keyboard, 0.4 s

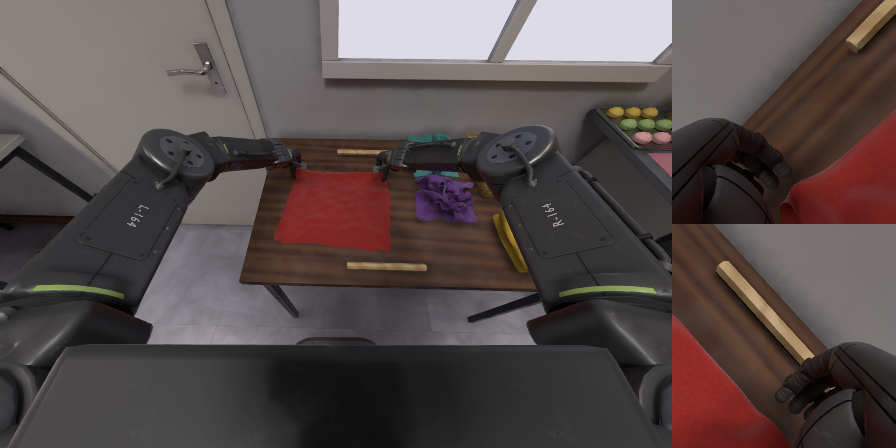R 162 581 577, -2 99 10, -14 -10 99, 50, tips 13 8 104, 18 70 106, 3 70 106, -11 71 102, -23 73 92. L -143 580 590, 1 99 10, -12 10 -99, 50, tips 12 -8 105, 18 -71 105, 4 -71 105, -11 -71 102, -23 -73 92. Base. Head 0 58. Camera 1367, 0 85 53, 100 0 0

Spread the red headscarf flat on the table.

R> d3 r27 s3 k2 e2 L> a3 r27 s6 k2 x1
